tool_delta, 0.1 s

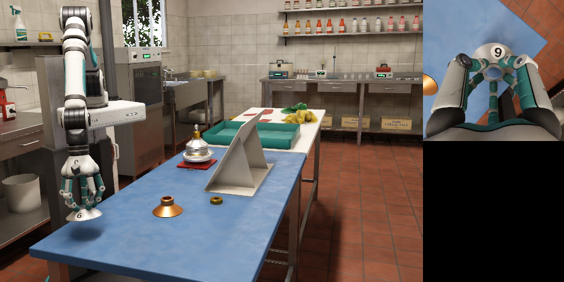R -392 451 1081, 4 99 -16, -75 14 65, 40, tips 0 -27 146, 27 -9 146, 17 23 146, -16 23 146, -27 -9 146. Base. Camera 543, 0 24 97, 100 2 0

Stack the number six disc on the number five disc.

R462508462517511494485t500502499i495502498m497496498r503496498l505502498 B500500500
